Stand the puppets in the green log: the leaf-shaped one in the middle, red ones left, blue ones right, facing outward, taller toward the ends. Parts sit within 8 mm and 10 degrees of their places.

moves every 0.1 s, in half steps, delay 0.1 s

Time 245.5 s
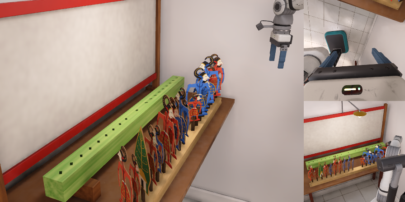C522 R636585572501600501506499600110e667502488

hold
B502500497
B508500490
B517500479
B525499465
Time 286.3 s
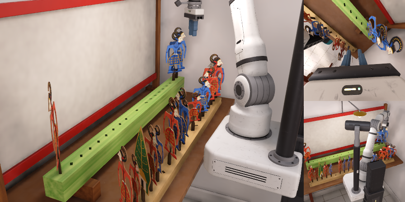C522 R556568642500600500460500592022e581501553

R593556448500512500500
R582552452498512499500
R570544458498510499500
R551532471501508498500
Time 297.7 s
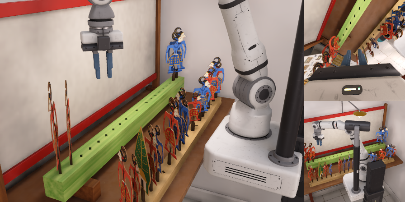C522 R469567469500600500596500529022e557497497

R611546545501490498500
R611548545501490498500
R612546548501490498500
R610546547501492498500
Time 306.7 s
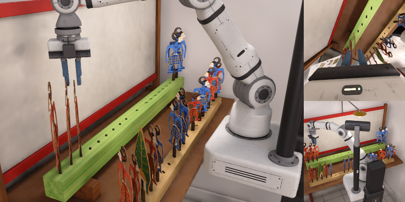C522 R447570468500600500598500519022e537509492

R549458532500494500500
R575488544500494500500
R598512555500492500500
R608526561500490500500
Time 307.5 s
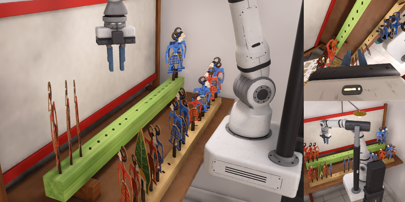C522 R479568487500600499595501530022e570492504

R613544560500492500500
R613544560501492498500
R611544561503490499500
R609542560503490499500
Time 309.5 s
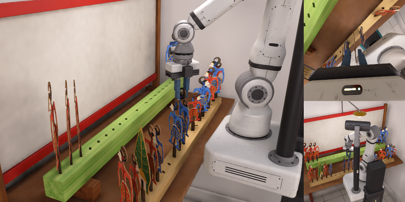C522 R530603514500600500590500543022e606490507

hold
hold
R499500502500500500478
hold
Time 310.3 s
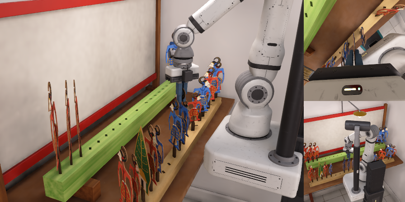C522 R530604514500600500590500543002e605490507

R500498500
R501484498
R501466498
R501440498
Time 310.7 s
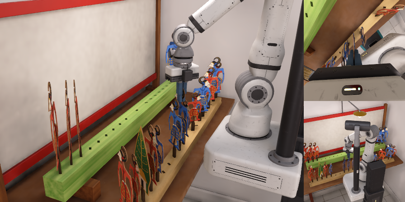C522 R530604514500600500590500543002e606490507

R499420502
R494418522500508500500
R489430548500516500500
R482448582500528500500
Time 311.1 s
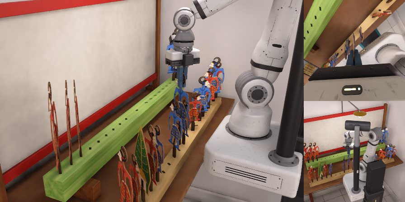C522 R530588516500600500591500541002e615492506

R478460609501538498500
R482472624501542498500
R487478631503544499500
R495480634502544501500
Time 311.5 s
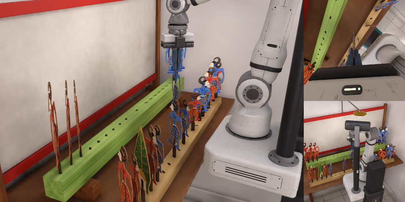C522 R527580533500600499598500521002e608491502

R501480635502544501500
R503482636503544499500
R504484634503542499500
R504484634503542499500
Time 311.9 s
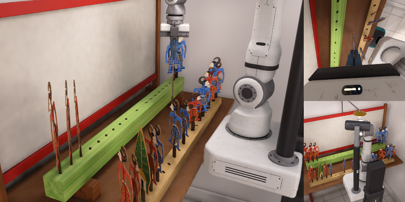C522 R527575561499600499599500489002e595490507

R504484634503544499500
R504484634501544498500
R503484636500542500500
R503488636502542501500
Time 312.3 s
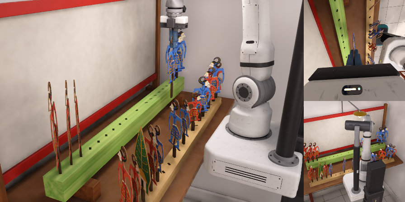C522 R528571593500600499590500456002e583491521

R503490636503544499500
R501496635501544498500
R500504632501542498500
R500512619502536501500
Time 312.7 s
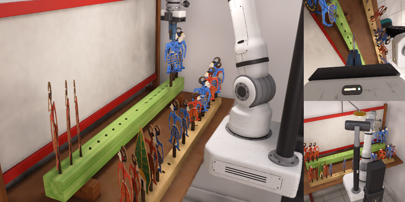C522 R529568617500600499574500433002e574497541

R500516599502530501500
R499516568502522501500
R498512543503514499500
R500506518
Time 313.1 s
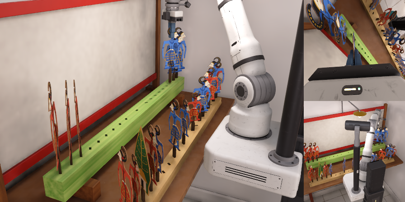C522 R530571642500600499554500416002e569506558

R500500504500502500500
R500500500
hold
R500500500
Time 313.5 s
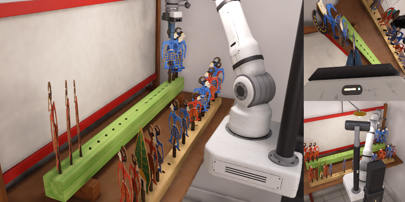C522 R529572644500600500551500414002e569508560

R501500503
R503500508
R503502512
R503502512
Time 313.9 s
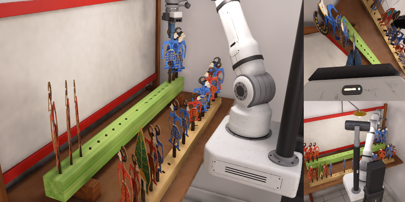C522 R530572645500600500551500414002e569508561

R500504509
R500504504
R501506503
R502510501
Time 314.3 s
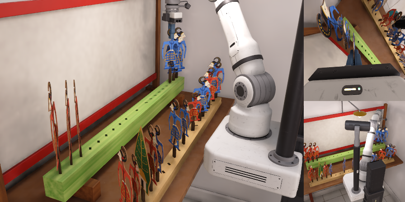C522 R530573647500600500551500414002e568509562

R500512500
R500512500
R500510500
R500512500
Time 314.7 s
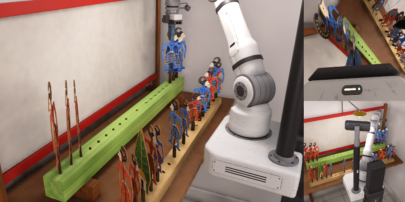C522 R530576647500600500551500414002e568509563

R500512500
R500512500
R501510498
R501510498
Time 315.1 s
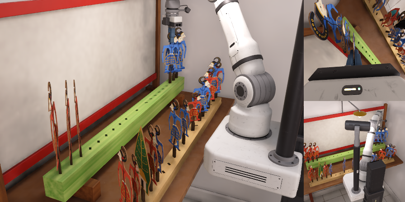C522 R530578648500600500551500414002e568510563

R500510500
R500512500
R500512500
R500510500
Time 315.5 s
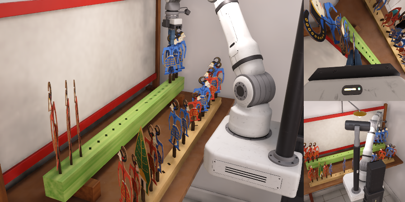C522 R530581647500600500551500414002e568510563

R500508500
R500506500
hold
hold
R500502500500500500520
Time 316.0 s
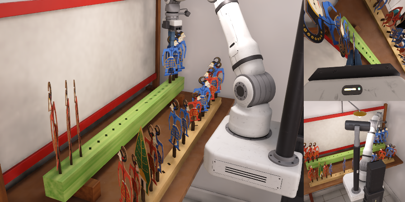C522 R530582647500600500551500414002e568510563

hold
hold
hold
hold
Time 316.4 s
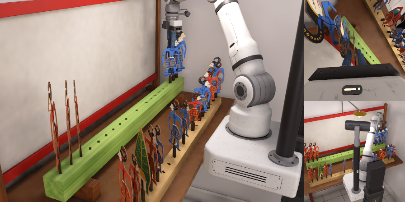C522 R530583648500600500551500414022e568510563

hold
hold
hold
hold
